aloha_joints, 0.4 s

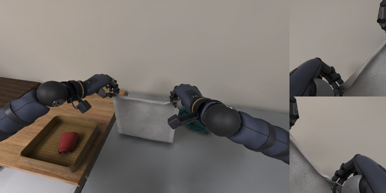R joints 59 44 -60 135 19 -76 61, 522 -82 1115, 50 16 -85, 81 26 52, 1, tips 16 42 123, 21 59 126, 4 58 125, -12 52 122, -28 54 109. L joints 49 60 -44 122 53 -42 25, 559 162 1115, 43 -30 -85, -70 48 -52, 0, tips 16 -43 122, 21 -59 126, 4 -57 125, -12 -51 122, -28 -54 110. Torso joints 743. Base. Head 4 40. Camera 135 6 1464, 76 5 -64, 7 -100 0
[0.852, 1.055, -0.766, 2.131, 0.934, -0.736, 0.444, 0.00, 0.016, -0.043, 0.122, 0.021, -0.059, 0.126, 0.004, -0.057, 0.125, -0.012, -0.051, 0.122, -0.028, -0.054, 0.110, 1.035, 0.770, -1.050, 2.350, 0.328, -1.329, 1.071, 0.01, 0.016, 0.042, 0.123, 0.021, 0.059, 0.126, 0.004, 0.058, 0.125, -0.012, 0.052, 0.122, -0.028, 0.054, 0.109, 0.743, 0.000, 0.000, 0.000, 0.069, 0.700]

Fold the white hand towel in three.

[0.786, 1.107, -0.778, 2.201, 0.899, -0.754, 0.484, 0.00, 0.017, -0.053, 0.118, 0.021, -0.049, 0.123, 0.004, -0.053, 0.124, -0.012, -0.051, 0.122, -0.028, -0.053, 0.110, 0.994, 0.771, -1.104, 2.403, 0.301, -1.384, 1.109, 0.00, 0.016, 0.053, 0.118, 0.020, 0.048, 0.122, 0.004, 0.054, 0.124, -0.012, 0.053, 0.122, -0.028, 0.054, 0.109, 0.743, 0.000, 0.000, 0.000, 0.069, 0.702]
